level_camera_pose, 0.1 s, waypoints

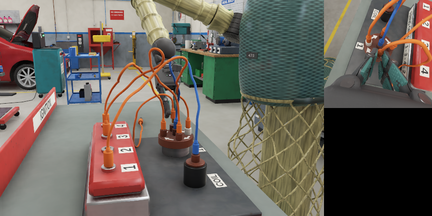R 32 251 920, 11 83 -55, -98 0 -20, 14. Base. Camera 384, 0 25 97, 100 0 0
R508563480511583445402500480014 B500500500

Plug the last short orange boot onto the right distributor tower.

R508565480511584446402500481000
